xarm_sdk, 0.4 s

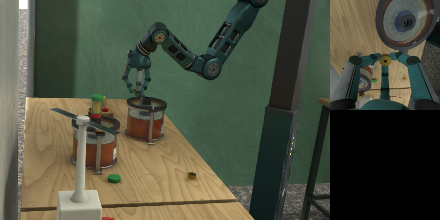R 393 325 209, 0 0 -100, -100 -9 0, 22, tips 0 -19 151, 17 10 152, -16 10 152. Base. Camera -426 1884 660, 39 -88 -28, -90 -43 9
arm.set_servo_cartesian([392.8, 324.7, 209.1, 180.0, 0.2, -85.0])
arm.set_gripper_position(126)
arm.move_thumb(0.0, -18.7, 151.4)
arm.move_index(17.5, 10.1, 152.4)
arm.move_middle(-16.5, 9.5, 151.8)
base.move(0.0, 0.0, 0.0)

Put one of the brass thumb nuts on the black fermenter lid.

arm.set_servo_cartesian([394.6, 325.4, 208.1, 179.9, 0.2, -85.1])
arm.set_gripper_position(43)
arm.move_thumb(0.0, 0.2, 141.2)
arm.move_index(-9.5, -5.9, 133.9)
arm.move_middle(8.7, -4.3, 135.6)
base.move(-80.3, 2.3, -3.5)
